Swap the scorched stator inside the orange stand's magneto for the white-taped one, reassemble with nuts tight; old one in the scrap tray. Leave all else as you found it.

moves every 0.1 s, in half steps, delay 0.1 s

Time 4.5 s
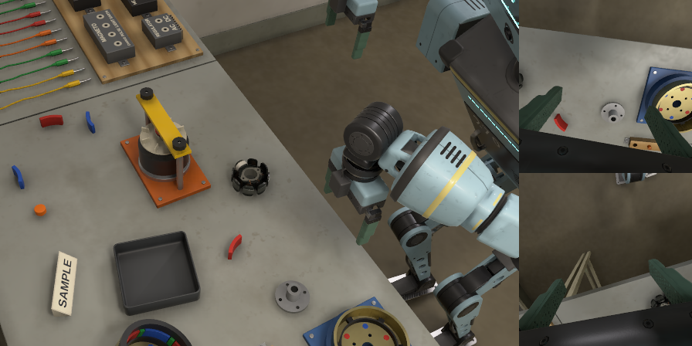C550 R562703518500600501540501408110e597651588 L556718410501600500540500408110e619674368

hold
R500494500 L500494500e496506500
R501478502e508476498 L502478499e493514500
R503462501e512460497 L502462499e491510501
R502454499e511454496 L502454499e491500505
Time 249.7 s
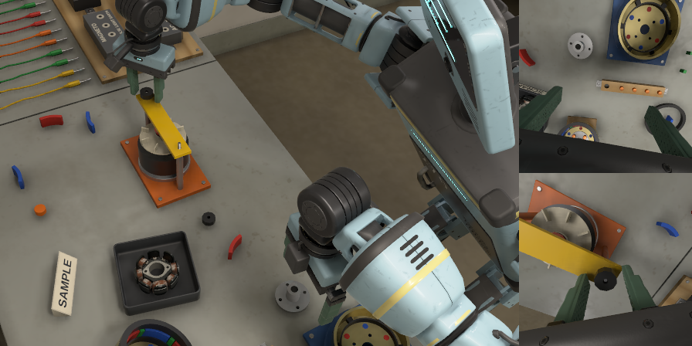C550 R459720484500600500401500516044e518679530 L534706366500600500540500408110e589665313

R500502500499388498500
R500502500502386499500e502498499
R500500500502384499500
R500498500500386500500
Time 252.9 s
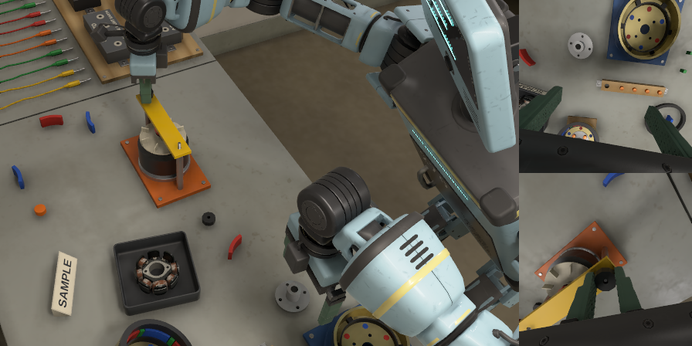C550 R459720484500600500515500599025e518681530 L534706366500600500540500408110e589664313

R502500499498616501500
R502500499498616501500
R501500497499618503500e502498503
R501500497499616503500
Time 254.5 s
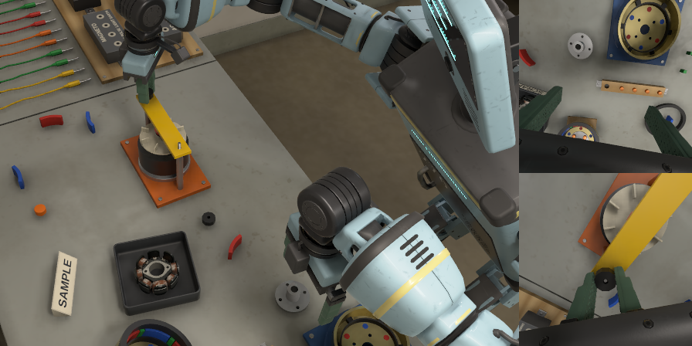C550 R459720484501600499447500415025e518679530 L534706366500600500540500408110e589664313

R500500500501588502500
R500500500503556501500
R500500500503540501500e501494497
R500500500501534502500
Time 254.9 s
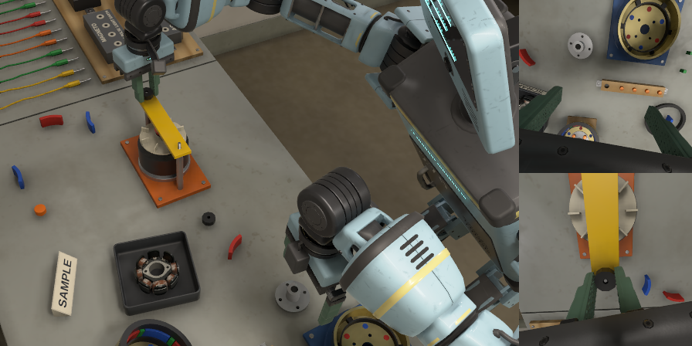C550 R459720484500600499416500445025e518680530 L534705366500600500540500408110e589664313

R500500500501534502500
R500500500501536502500
R500500500501536502500
R500500500501534502500
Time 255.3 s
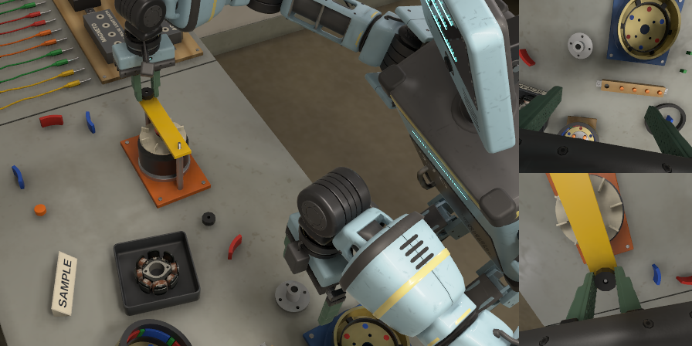C550 R459720484500600499406500465025e518680530 L534706366500600500540500408110e589664313

R500500500501524502500
hold
hold
R500500500500504500519
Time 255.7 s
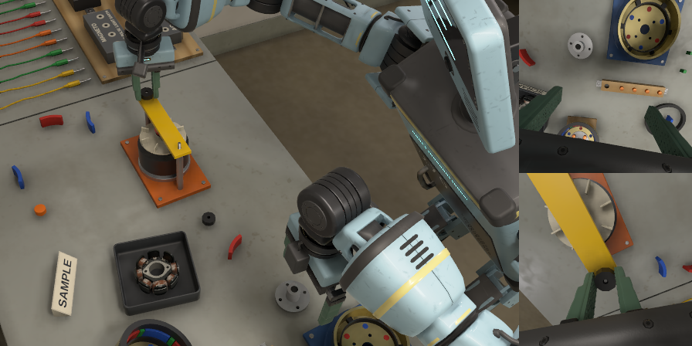C550 R459720484500600500403500474025e518680530 L534706366500600500540500408110e589664313

hold
hold
hold
hold
R500490500501494502500
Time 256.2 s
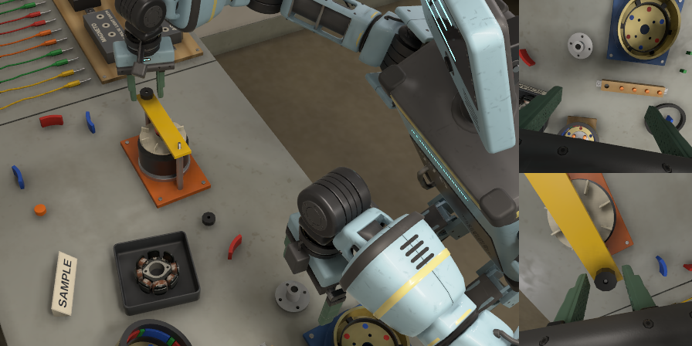C550 R459720484500600500403500475044e518680530 L534706366500600500540500408110e589664313

R500476500501484502500
R505464492500472500500
R512458481499462498500e499476491
R527456456502444499500
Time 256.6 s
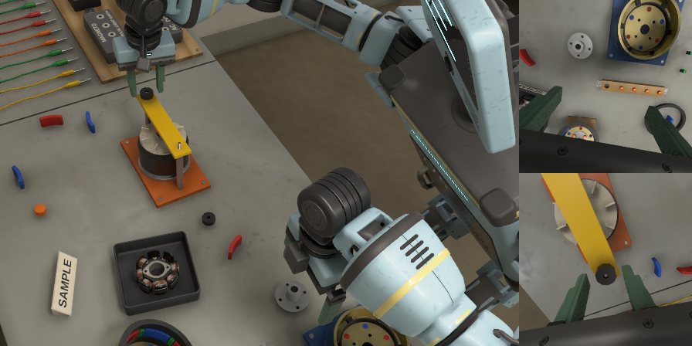C550 R460715483500600500408500461044e518677529 L534706366500600500540500408110e589664313

R544458432502428499500
R556468413500416500500
R562480408499412498500
R564494404501410497500e483494459
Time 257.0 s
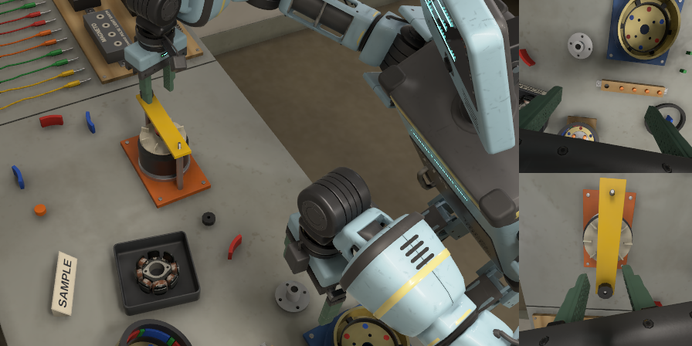C550 R471706465500600500451500413044e516674523 L534705366500600500540500408110e589664313

R564508404502410499500e483494456
R562528408500410500500e482502455
R559546411499410498500
R552566423499410498500
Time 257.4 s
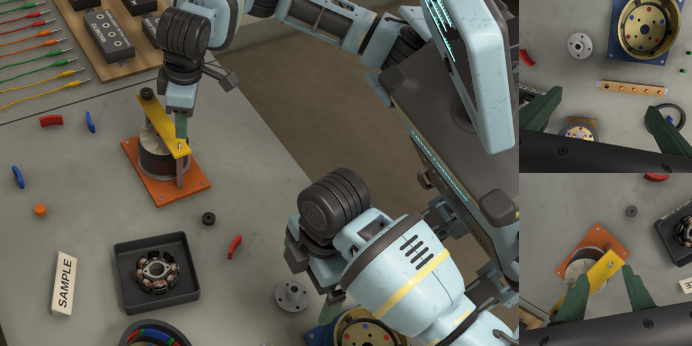C550 R485712445500600501517501402044e512675513 L534706366500600500540500408110e589664313

R543582435499410498500
R534598447499408498500e488542472
R524604462500410500500e491546477
R516602476500416500500e495546487
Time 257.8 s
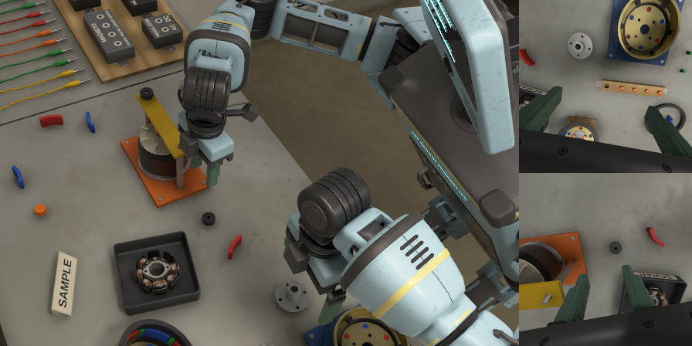C550 R492729434500600500570500429044e509684507 L534706366500600500540500408110e589664313

R509596488499424498500e498542492
R504572495500444500500
R502546499500464500500
R502522499500482500500
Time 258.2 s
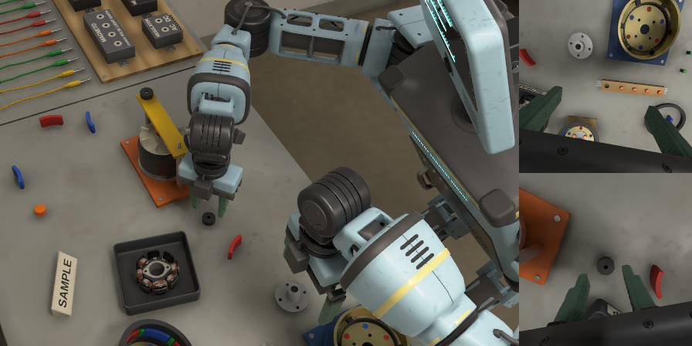C550 R493747431500600500596500471044e509691505 L534705366500600500540500408110e589664313

hold
hold
hold
hold
R498506501
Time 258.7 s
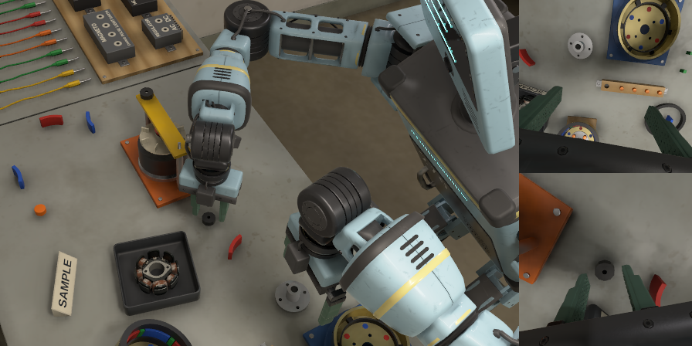C550 R494749431500600500597500475044e509692505 L534706366500600500540500408110e589664313

R499514503
R501520502
R500522500
R500520500
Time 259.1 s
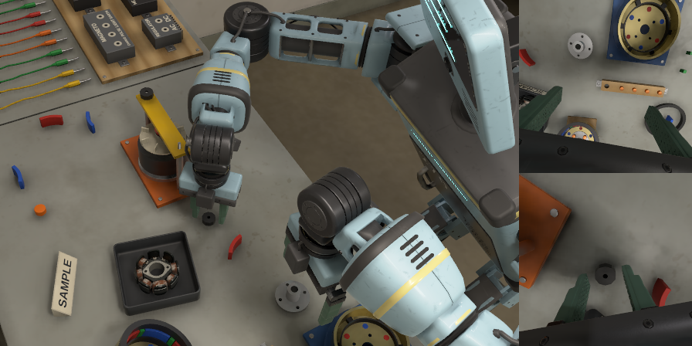C550 R494753431500600500597500475044e509694506 L534706366500600500540500408110e589664313

R500514500500500500466
hold
hold
hold
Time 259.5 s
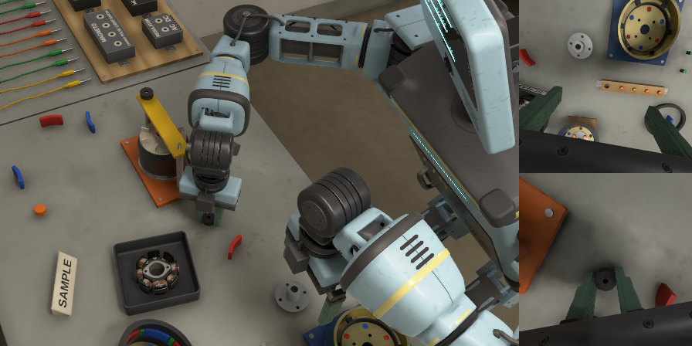C550 R494755431500600500597500475025e509695505 L534706366500600500540500408110e589664313

hold
hold
R500488500498488501500
R500472500500470500500
R498450501500442500500
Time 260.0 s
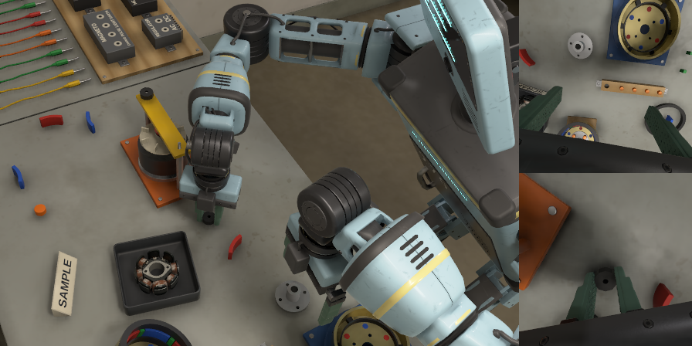C550 R493750431500600500600500491025e509693506 L534706366500600500540500408110e589664313

R496434505500416500500e499464503
R493426509502402499500e500460504
R491422512502398499500e501464506
R488424514500398500500e503468510
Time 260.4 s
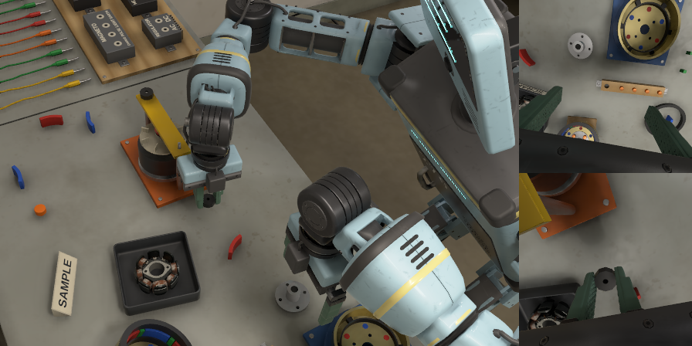C550 R492736433500600500585500552025e509686507 L534706366500600500540500408110e589665313

R483428519500396500500e504468511
R479430524502396499500
R476434530502398499500
R471438533500398500500
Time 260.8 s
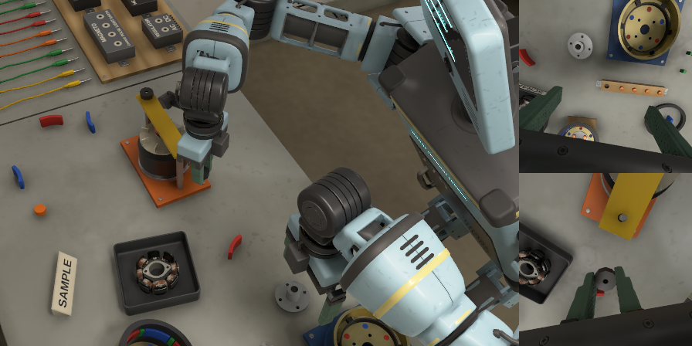C550 R488721438500600500524500597025e510680510 L534706366500600500540500408110e589664313

R467446538500400500500
R463456543500404500500e507482517
R462466546501408502500e509486523
R471488538501418502500e506496518
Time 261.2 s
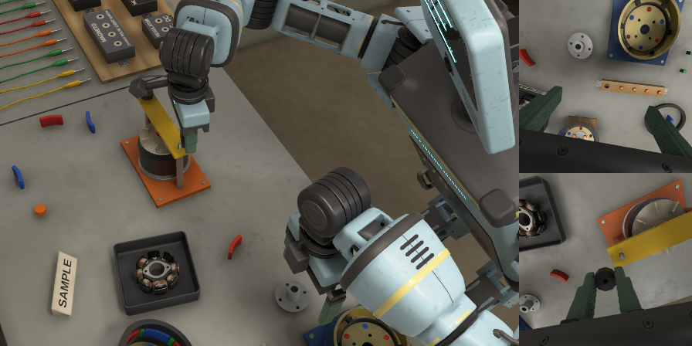C550 R480710448500600500447500585025e512677514 L534706366500600500540500408110e589664313

R481514523500434500500
R490526511500458500500
R497528502500480500500
R500520500500492500500
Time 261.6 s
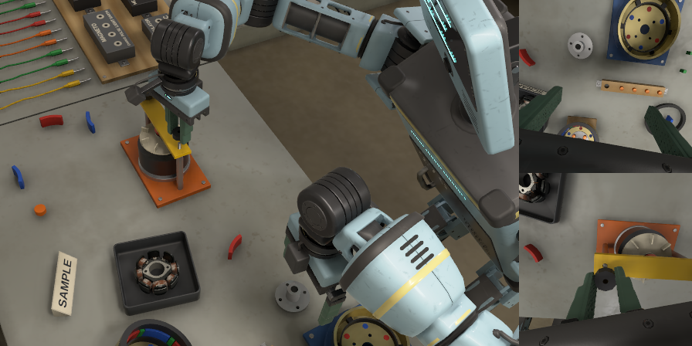C550 R478715450500600500426500568025e512679516 L534706366500600500540500408110e589665313

hold
R500502500
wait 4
R502504499
R501508497
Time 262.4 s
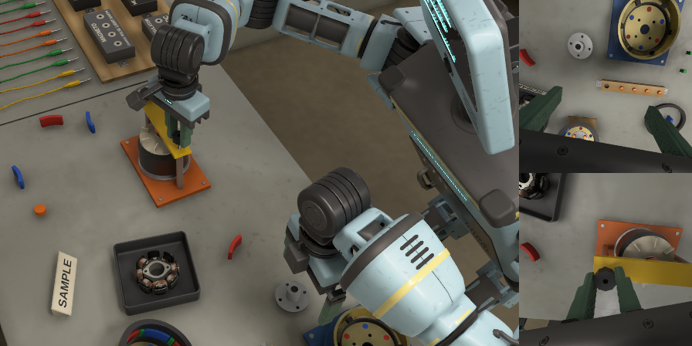C550 R478716450500600500426500567025e512680516 L534706366500600500540500408110e589664313

R500510500
R500510500
R500512500
R500510500
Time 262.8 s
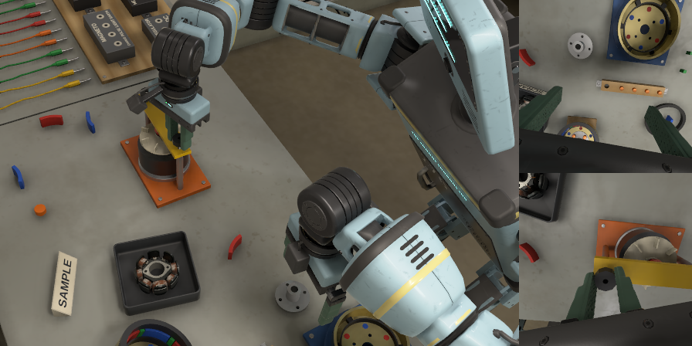C550 R478718450500600500426500567025e512681516 L534706366500600500540500408110e589664313

R500510500
R500510500
R500510500
R500514500
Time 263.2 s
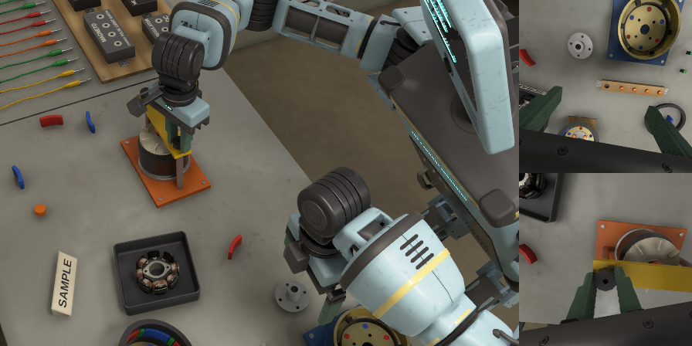C550 R478719450500600500426500567025e512682517 L534705366500600500540500408110e589664313

R500500500
hold
hold
hold
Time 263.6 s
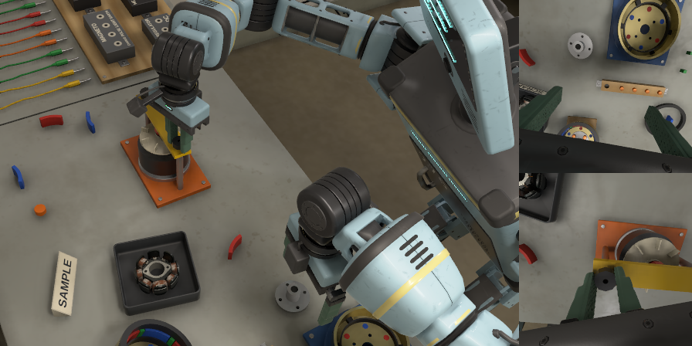C550 R478719450500600500426500567025e512682517 L534706366500600500540500408110e589665313

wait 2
R500500500500546500500
R500500500500594500500e502480503
R500500500500612500500
R500500500500612500500e501488502
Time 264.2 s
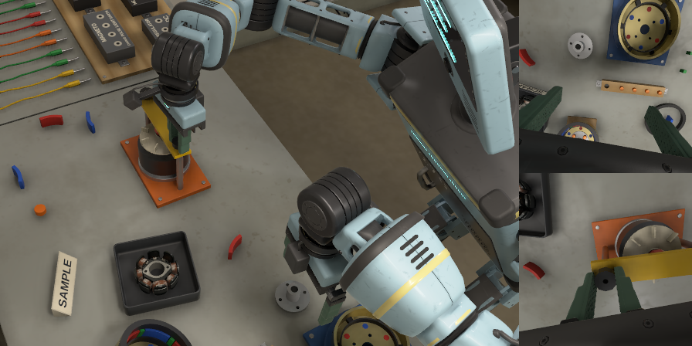C550 R478719450500600500462500592025e512679517 L534706366500600500540500408110e589665313

R500500500500614500500
R500502500500614500500e501492502 Le502500499
R500502500500614500500
R500502500500614500500
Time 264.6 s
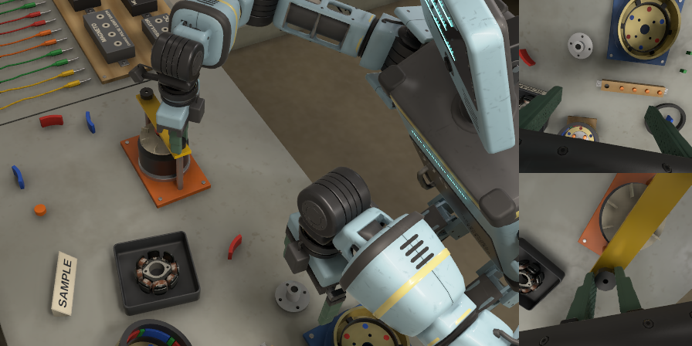C550 R478720450500600500554500584025e512678517 L534706366500600500540500408110e589664313

R500502500498614501500e501498502
R500502500499614503500
R500502500501614502500e502494503
R500502500499612503500
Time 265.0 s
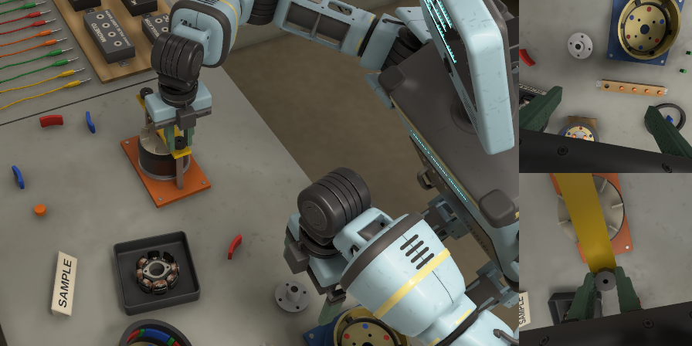C550 R478720450500600500597500524025e513677517 L534706366500600500540500408110e589664313

R500502500499612503500e501492502 Le501498502
R500502500501614502500
R500502500501614502500
R500502500501612502500e502494503
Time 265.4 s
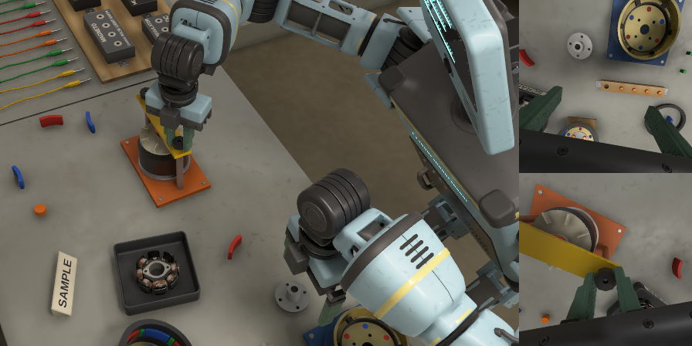C550 R478720450501600500582499443025e513676517 L534706366500600500540500408110e589664313

R500502500501614502500 Le497506499
R500502500501614502500e502488499
R500502500501614502500
R500502500501614502500
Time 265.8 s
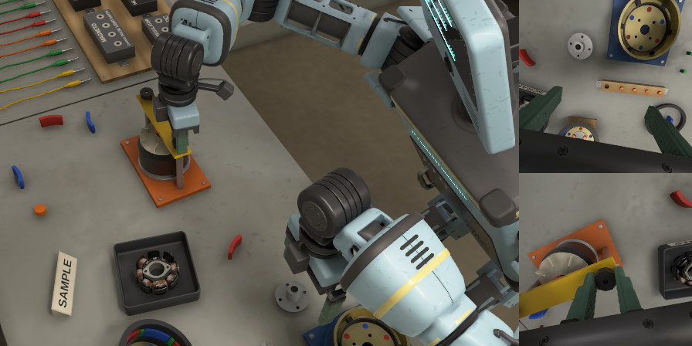C550 R478720450501600499511499401025e513675517 L534706366500600500540500408110e589664313

R500502500501614502500
R500502500501614502500e501490497
R500502500501614502500
R500502500501614502500
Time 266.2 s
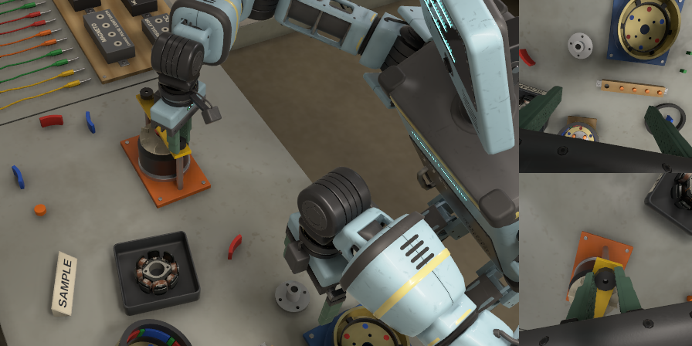C550 R478720450500600499432500427025e513674517 L534706366500600500540500408110e589665313

R500502500501614502500e501490497
R500502500501596502500
R500502500501574502519
R500502500501544502500
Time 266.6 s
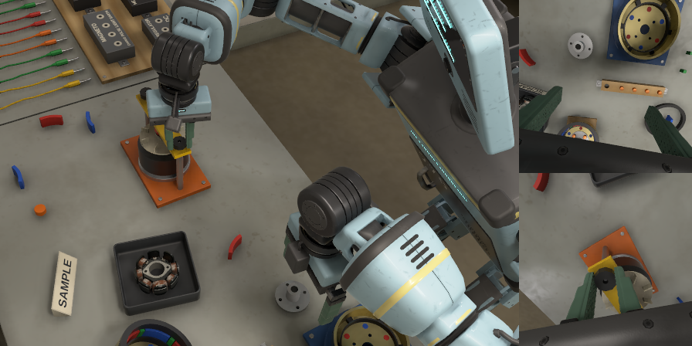C550 R478720450500600499400500494025e514672517 L534705366500600500540500408110e589664313

hold
R498498501500502500500
R498498501500496500500
R500500500500460500500
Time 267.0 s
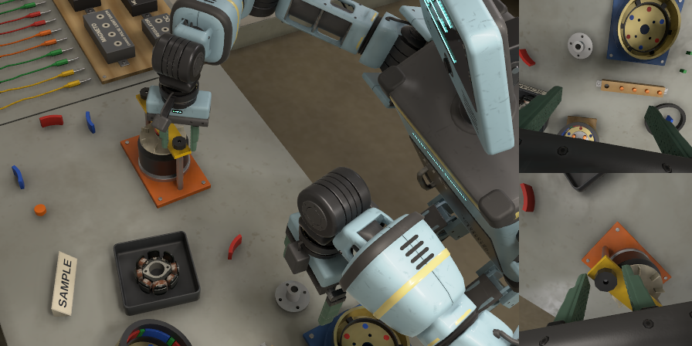C550 R478720450500600500400500507044e514672517 L534706366500600500540500408110e589664313

R500500500502414499500e500502500
R500500500502392499500
R500498500500386500500
R500500500500384500500e500506504
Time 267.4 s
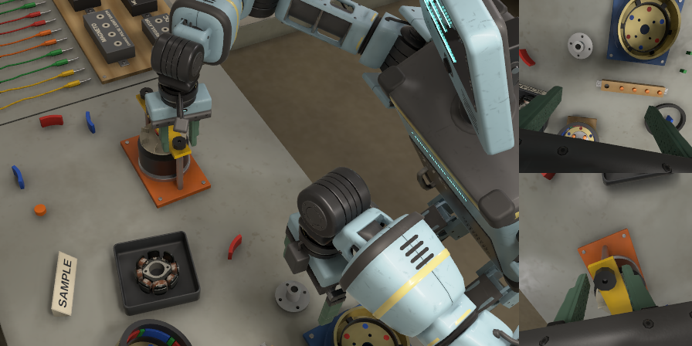C550 R478720450500600500415500447044e513674517 L534706366500600500540500408110e589665313

R500500500500382500500
R500502500502382499500
R500502500502384499500e500504500
R500500500500386500500
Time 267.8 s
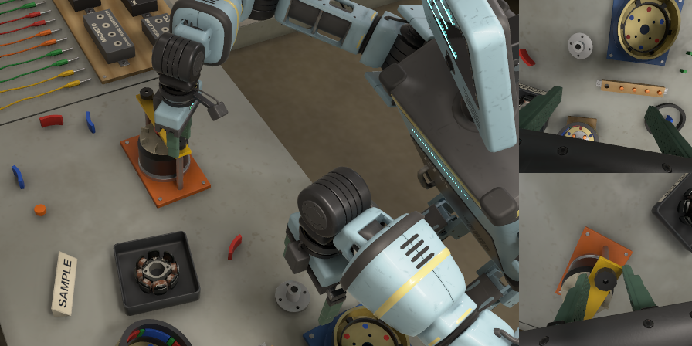C550 R478720450500600500487500401044e513675517 L534706366500600500540500408110e589664313

R500498500500384500500
R500498500502384499500e499504498
R500500500502384499500
R499500498500382500500e499502498
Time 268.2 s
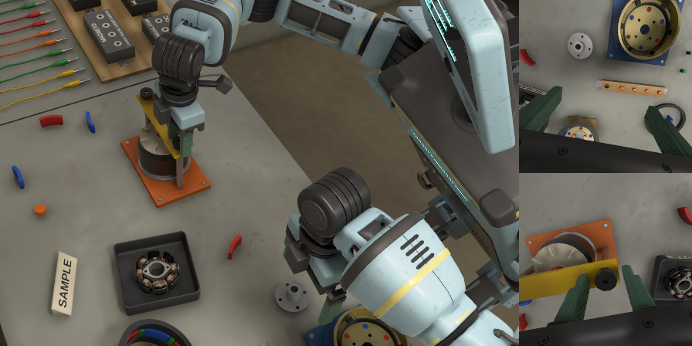C550 R478720450500600500567500426044e513676517 L534706366500600500540500408110e589664313

R500502500500384500500
R500500500500412500500
R500500500500446500460
R500500500500474500460
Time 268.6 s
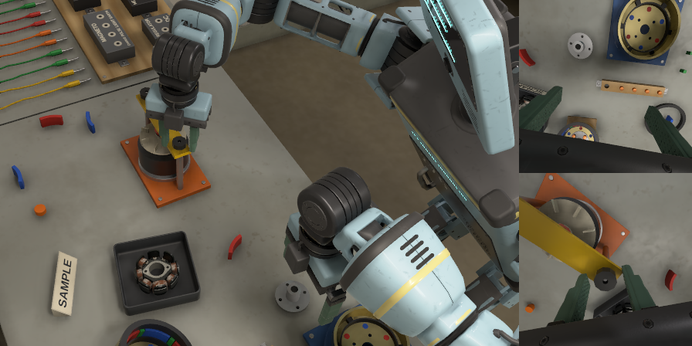C550 R478720450500600499599500490044e513677517 L534706366500600500540500408110e589664313

R500500500502492499460
R500500500502500499473
R500500500500504500500
R500500500498540501500e503494505
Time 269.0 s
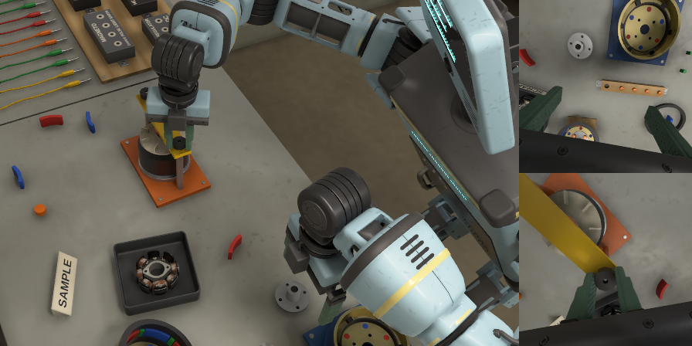C550 R478720450500600500600500497025e513678517 L534706366500600500540500408110e589664313

R500500500500586500500
R500500500500610500500
R500500500500616500500e501492502 Le500502500
R500500500500616500500
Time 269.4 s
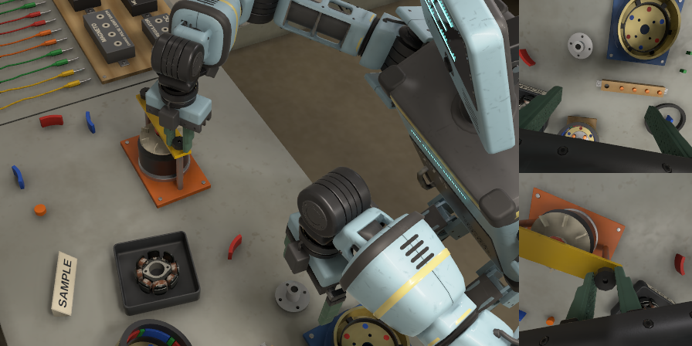C550 R478720450500600500572500430025e513676517 L534706366500600500540500408110e589664313

R500500500500618500500
R500500500499616503500e502494503
R500500500499616503500
R500500500498616501500e502488499
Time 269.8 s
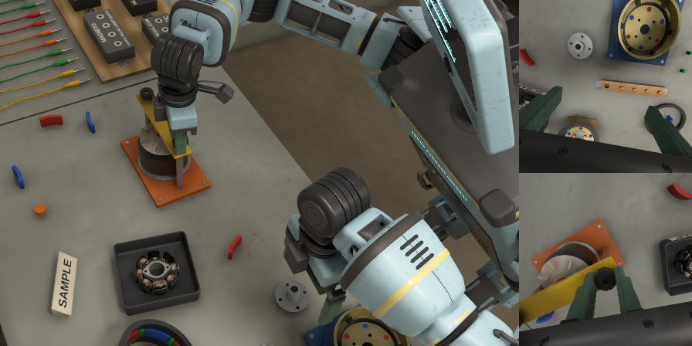C550 R478720450500600500502500400025e513675517 L534705366500600500540500408110e589664313

R500500500498616501500
R500500500498616501500
R500500500498616501500
R500500500499618503500e502494503
